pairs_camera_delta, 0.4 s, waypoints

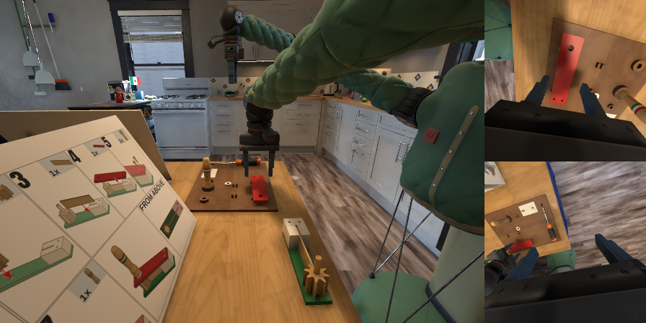R -36 -322 865, 1 94 34, 6 -34 94, 110. L 49 32 655, 1 94 34, -100 1 1, 60. Camera 327, -1 -94 -34

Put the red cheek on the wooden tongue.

R: position x=+0 y=+0 z=+0 rotation rx=+0.1 ry=+0.0 rz=+0.0 | L: position x=+3 y=+42 z=+16 rotation rx=+0.0 ry=+0.0 rz=-0.1
